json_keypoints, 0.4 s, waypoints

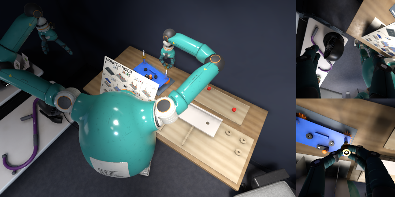R 472 -212 1031, 0 0 -100, -23 -97 0, 10, tips 0 -14 145, 12 13 146, -12 12 146. L 332 410 1216, -1 -1 -100, 0 -100 1, 126, tips 0 75 145, 12 -74 147, -12 -74 147. Base. Camera -335 -225 1876, 53 10 -84, 14 -99 -3
{"right": {"points": [471.6, -211.9, 1150.8, 475.0, -197.4, 1030.8, 468.1, -226.7, 1030.8], "thumb": [0.0, -14.5, 144.8], "index": [11.5, 13.1, 145.7], "middle": [-11.5, 12.4, 145.6]}, "left": {"points": [332.9, 410.7, 1336.0, 331.7, 336.9, 1216.5, 331.9, 483.0, 1215.6], "thumb": [0.0, 75.1, 145.4], "index": [11.5, -74.0, 146.6], "middle": [-11.5, -74.0, 146.6]}, "base": [0.0, 0.0, 0.000]}

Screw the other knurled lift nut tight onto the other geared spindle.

{"right": {"points": [473.7, -211.7, 1148.8, 487.3, -205.3, 1028.7, 459.7, -218.2, 1028.8], "thumb": [0.0, -12.8, 143.8], "index": [11.5, 14.1, 146.7], "middle": [-11.5, 13.6, 146.6]}, "left": {"points": [332.0, 410.9, 1336.1, 331.0, 337.1, 1216.5, 331.1, 483.2, 1215.6]}}
